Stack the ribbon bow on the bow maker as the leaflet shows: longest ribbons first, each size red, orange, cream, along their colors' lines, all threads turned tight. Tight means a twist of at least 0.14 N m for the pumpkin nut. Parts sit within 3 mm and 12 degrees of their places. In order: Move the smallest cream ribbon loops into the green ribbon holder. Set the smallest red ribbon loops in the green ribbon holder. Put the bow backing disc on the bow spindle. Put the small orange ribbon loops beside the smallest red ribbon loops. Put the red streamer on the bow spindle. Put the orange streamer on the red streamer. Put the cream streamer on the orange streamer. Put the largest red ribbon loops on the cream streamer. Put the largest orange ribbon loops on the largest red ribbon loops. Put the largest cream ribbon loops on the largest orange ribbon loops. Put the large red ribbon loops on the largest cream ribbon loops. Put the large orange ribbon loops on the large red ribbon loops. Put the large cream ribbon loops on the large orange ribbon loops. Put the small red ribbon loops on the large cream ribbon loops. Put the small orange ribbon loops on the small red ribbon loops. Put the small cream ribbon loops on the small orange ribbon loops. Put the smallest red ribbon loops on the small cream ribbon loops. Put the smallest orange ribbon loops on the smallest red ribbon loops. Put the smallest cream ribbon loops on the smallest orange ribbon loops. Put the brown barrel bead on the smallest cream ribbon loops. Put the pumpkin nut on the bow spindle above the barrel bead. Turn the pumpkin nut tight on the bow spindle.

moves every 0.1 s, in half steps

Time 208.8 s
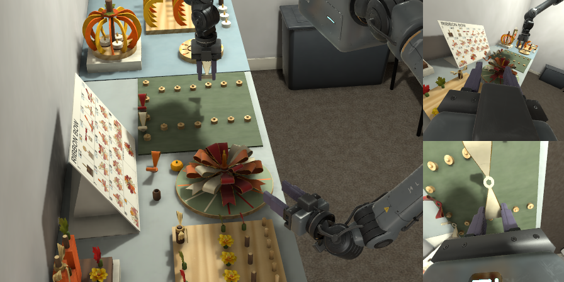C537 R491781709500600500600500501034e515666766 L533757545437501578578501563049e623685498

R491480382499514499500
R496482381499516499500
R501482381500516500500
R504482381500516500500
R508484383500516500500
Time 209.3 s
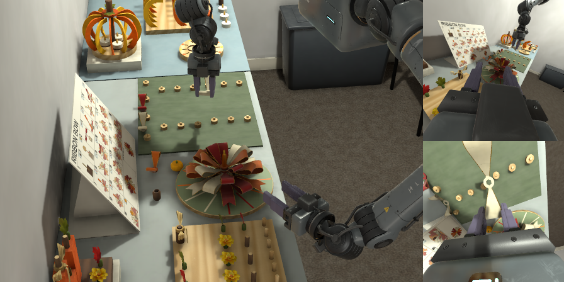C537 R490776676500600500599500486034e490672744 L533757545437501578578501563049e623685498

R516486382499516499500e425508381
R518486382499516499500e434502373
R517484383500514500500e448508374
R520486383500514500500e462512374
R520488383500516500500e472504370
